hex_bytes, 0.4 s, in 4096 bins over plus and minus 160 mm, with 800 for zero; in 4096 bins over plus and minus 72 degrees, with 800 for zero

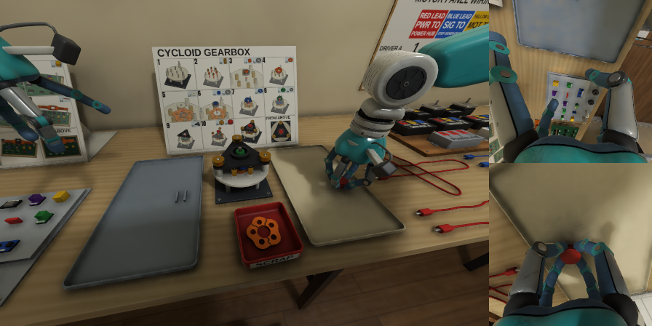R 224 265 271, -1 100 0, -56 0 83, 21, tips 0 -16 123, 16 0 123, 0 19 123, -19 0 123. L -297 120 209, -1 100 0, 91 0 -42, 62, tips 0 37 123, 96 0 108, 0 -38 123, -95 0 110. Base. Head -10 38. Camera 291, 0 62 79, 100 0 0

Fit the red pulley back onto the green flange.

807802717800800800F3080080080080080080080080080080080080080080080080080080082F800800800800800800800800800800800800800800800800800
